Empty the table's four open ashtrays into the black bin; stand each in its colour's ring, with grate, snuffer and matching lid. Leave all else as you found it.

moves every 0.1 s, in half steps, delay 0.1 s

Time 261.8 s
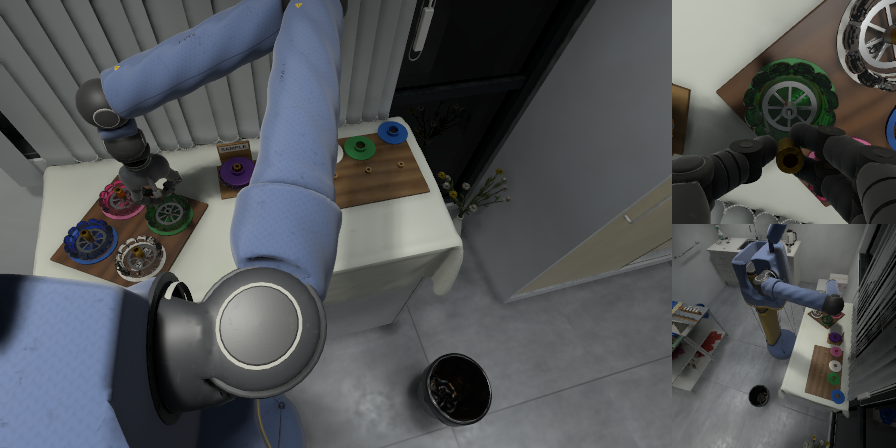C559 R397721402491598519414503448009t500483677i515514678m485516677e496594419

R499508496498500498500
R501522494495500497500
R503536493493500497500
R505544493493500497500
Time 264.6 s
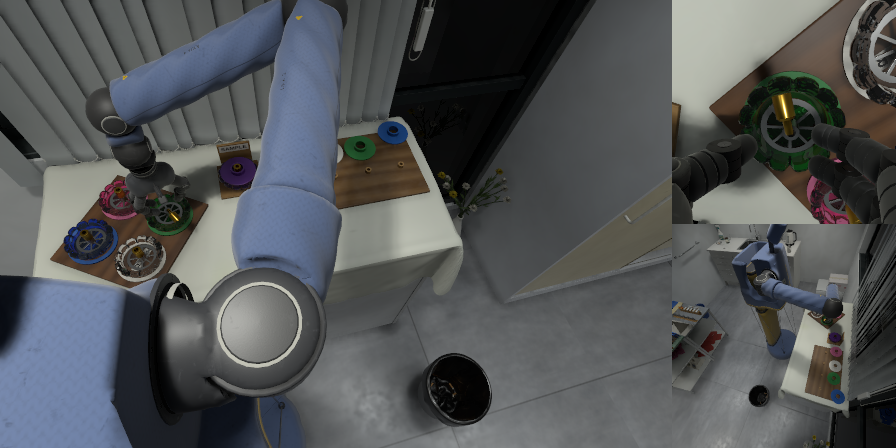C559 R399724401493599515414502448048t500464677i515534678m485534678e498596419

R552452526498500498500e573464488
R582478545e607490483
R603494559496500499500e628500477
R615504565e633504470
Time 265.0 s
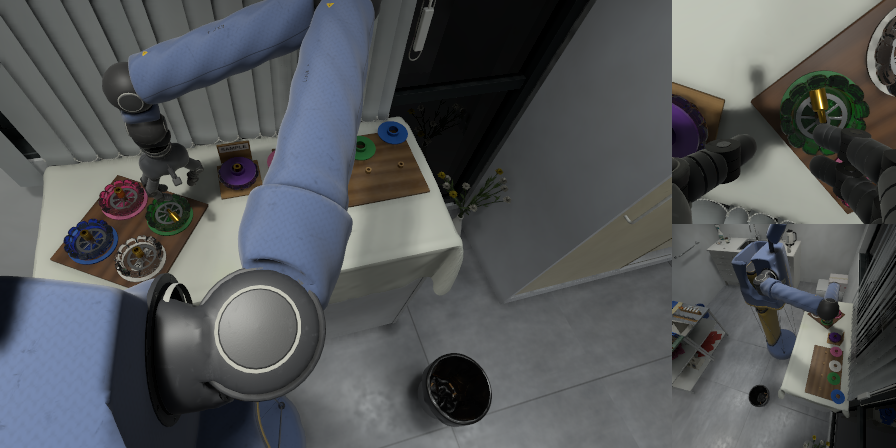C559 R415718410494599513414501448048t500464677i515535678m485535678e517592415

R617502566498500498500e627502462
R617502566498500498500e622504457
R619502566498500498500
R620502568498500498500
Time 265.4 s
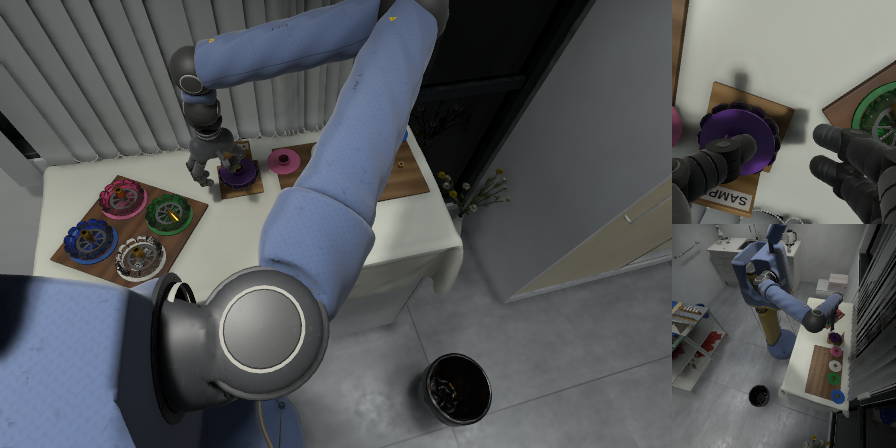C559 R440719424494599511415500448048t500464677i515535678m485535678e544592406

R620502568498502498500e602508449
R620502568498502498500e586506452
R619502566497500496500e578504454
R619502566497500496500e569506456
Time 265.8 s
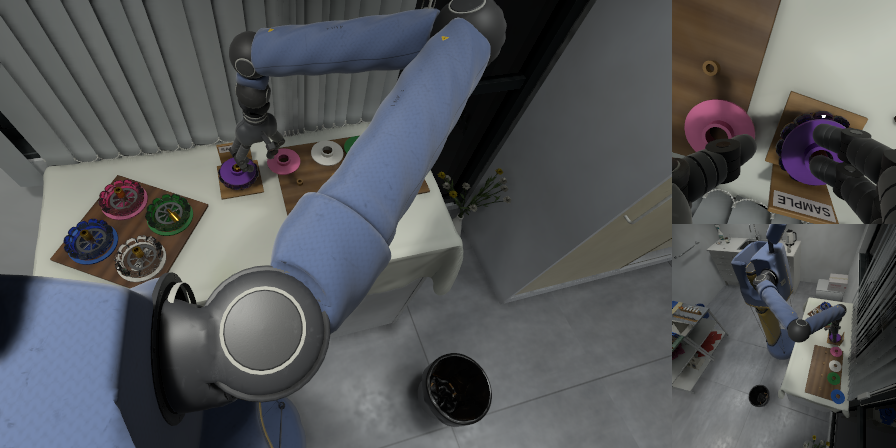C559 R466720439494600508414499448048t500464677i515535678m485535678e563593396

R619504566498500498500e561508457
R617502566498500498500e555508460
R620502568498500498500e544508467
R622502568498500498500e535510473
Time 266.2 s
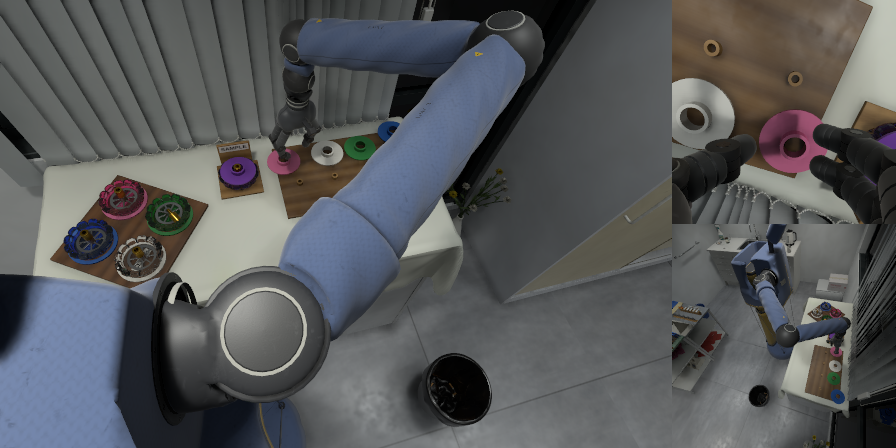C559 R492722453495600505415498448048t500464677i515535678m485535678e575594387

R619500566498500498500e526506478
R619500566e519506484
R617502566499502496500e511508492
R620502568497502496500e502508500
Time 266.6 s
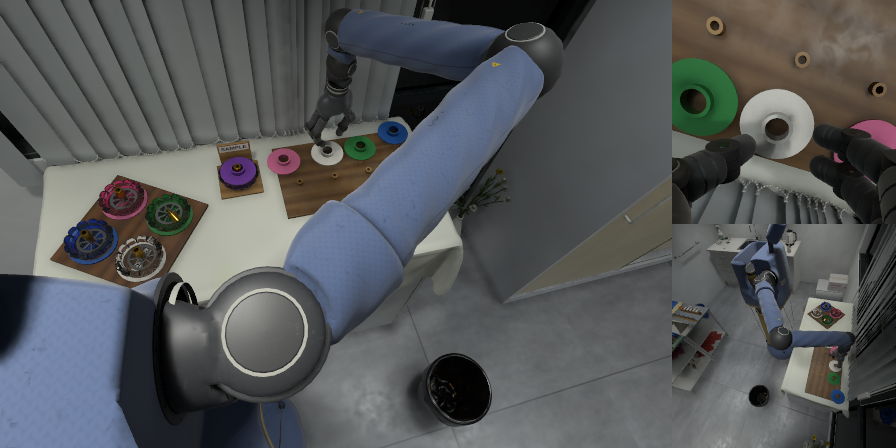C559 R518723467495600503414497448048t500464677i515535678m485535678e580595383

R617502566e493508507
R617500566498500498500e485510515
R617500566e476512523
R617502566499500496500
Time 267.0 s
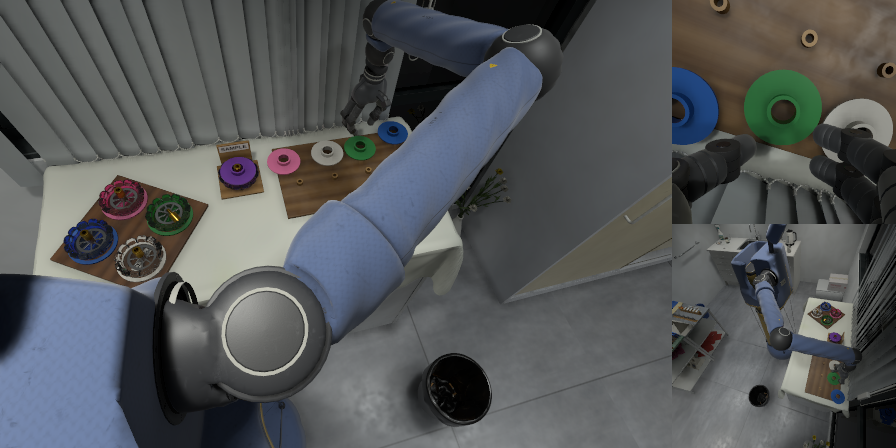C559 R543724482495600500415495448048t500464677i515535678m485535678e578596385

R615500565499500496500e462536536
R599500558499500496500e459546539
R582502545e451536540
R553500530e458524533
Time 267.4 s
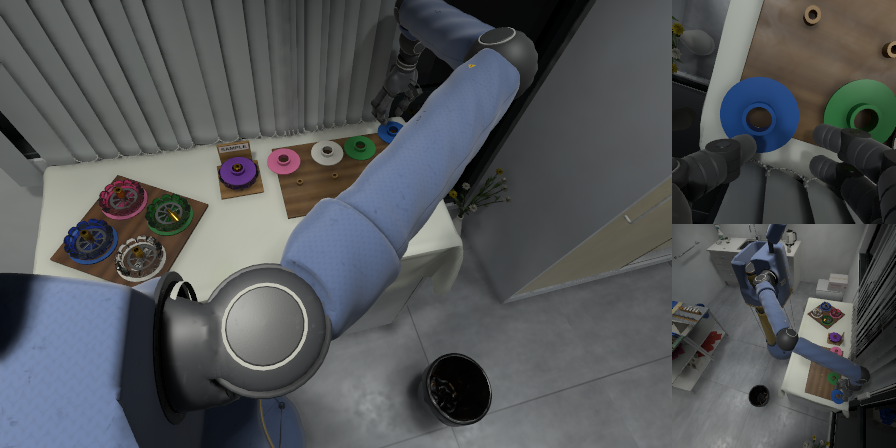C559 R566725494496600498415495448048t500464677i515535678m485535678e571601391

R530496517502500498500
R511494506
R502498498500500498500
hold
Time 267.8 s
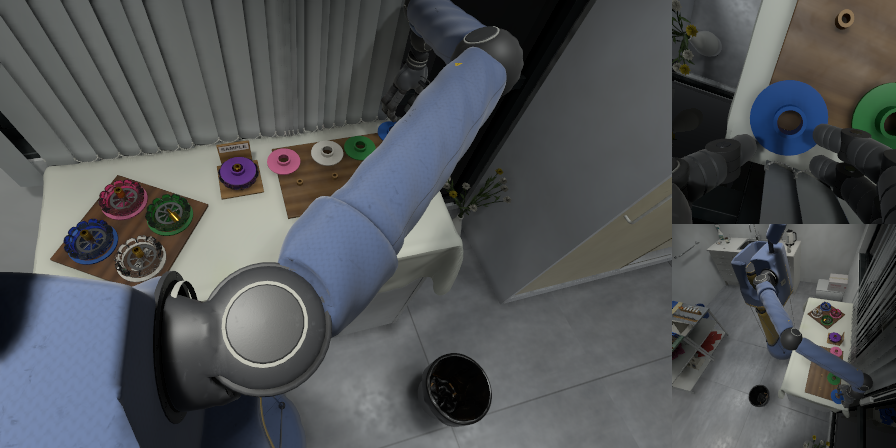C559 R571725497496600498415496448048t500464677i515535678m485535678e569602393

hold
hold
hold
R495510495
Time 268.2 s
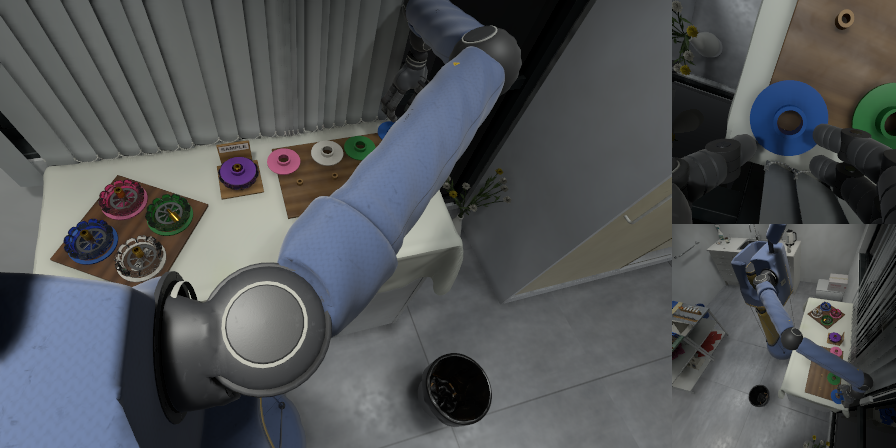C559 R570725497497600498415496448048t500464677i515535678m485535678e569603393

R495526493
R494552491
R494568489
R494562491
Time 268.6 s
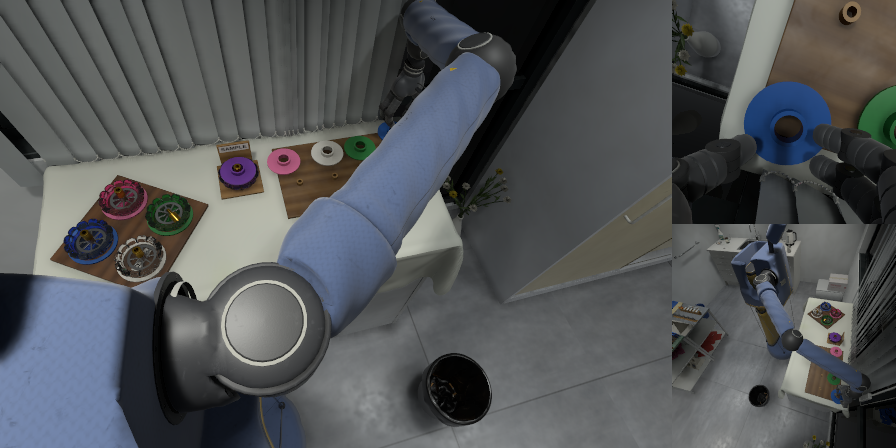C559 R569735496497600498415496448048t500464677i515535678m485535678e568608394

R497542495
R497522496
R499510494
R497500496
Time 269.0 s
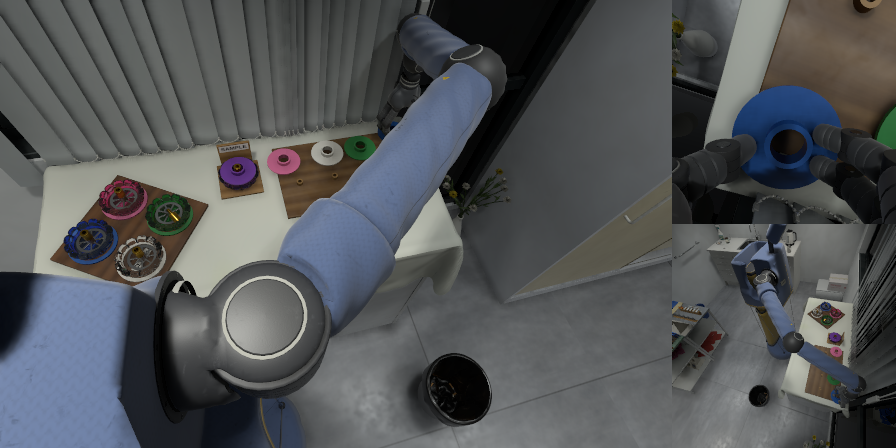C559 R569742495497600498415496448048t500464677i515535678m485535678e567612394

hold
hold
hold
Rt500502500i500498500m500499500
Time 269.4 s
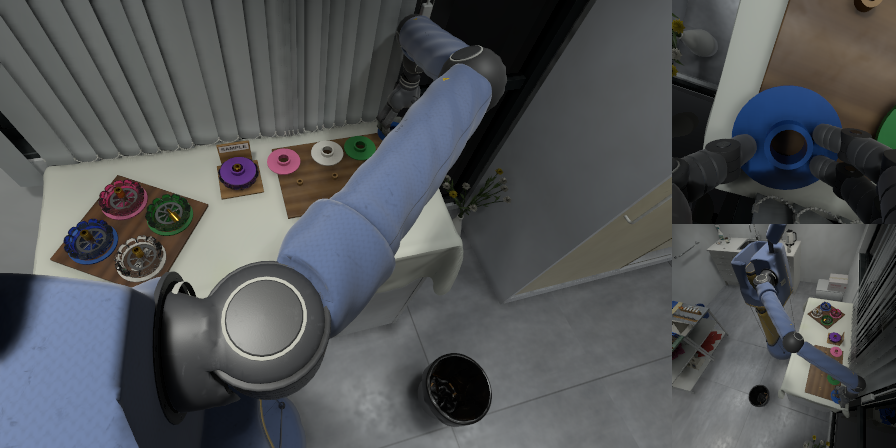C559 R569742495497600498415496448048t500464677i515535678m485535678e567613394

Rt500505500i500495500m500495500
Rt500505500
Rt500505500i500495500m500495500
Rt500505500i500501500m500495500
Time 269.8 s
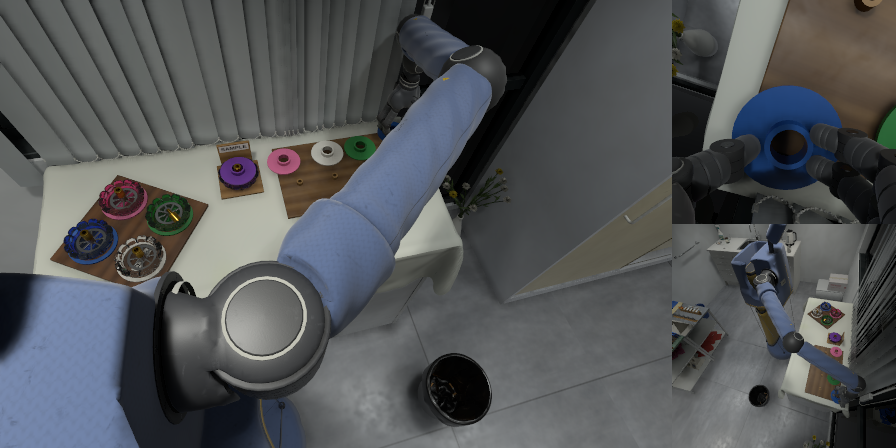C559 R569742495497600498415496448039t500469677i515531678m485530678e567613394

Rt500505500m500495500
Rt500505500m500495500
Rt500503499i500496499m500498499
Rt500506497i500492498m500495498
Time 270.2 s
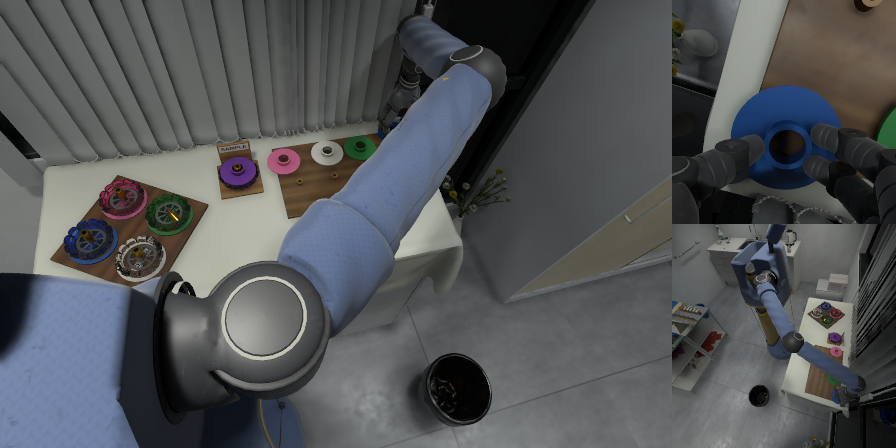C559 R569742495497600498415496448036t500472677i515532678m485529679e567613394

Rt500509497i500490498m500492498
Rt500509497m500492498
Rt500507498i500494499m500494498
Rt500506498i500496499
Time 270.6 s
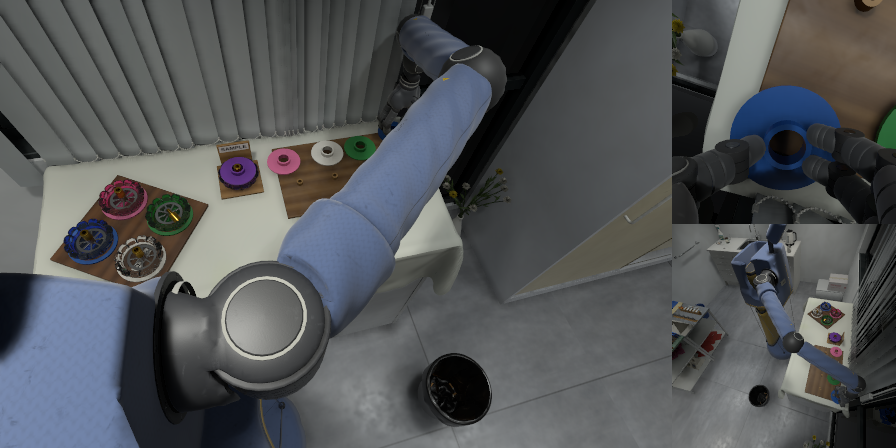C559 R569742495497600498415496448034t500472676i515529678m485528678e567613394

hold
Rm500495499
hold
hold
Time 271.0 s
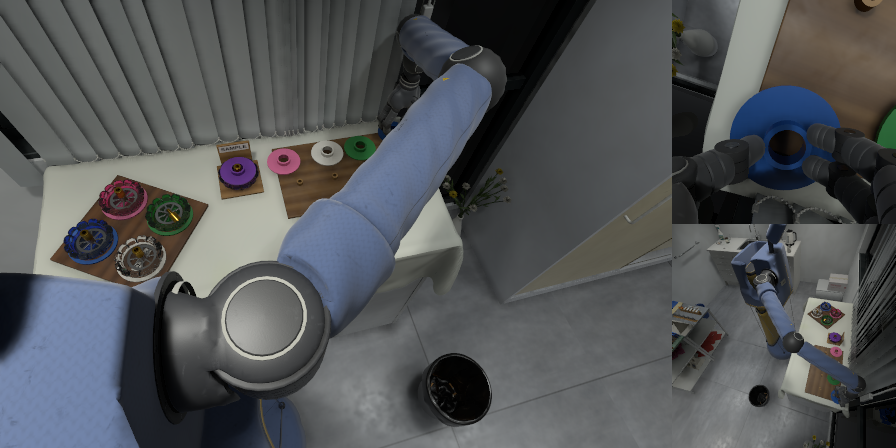C559 R569742495497600498415496448034t500472676i515529678m485528678e567613394

R499494496
R499482496
R497466496
R495438495
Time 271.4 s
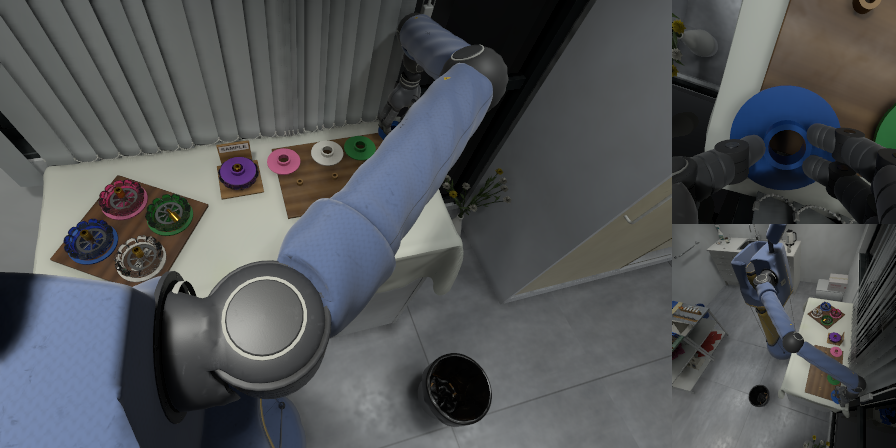C559 R569740495497600498415496448034t500472676i515529678m485528678e568611394

R490418490
R469422480e512458489
R442444467t500508498i500494499m500494498
R413470452t500509498m500493498
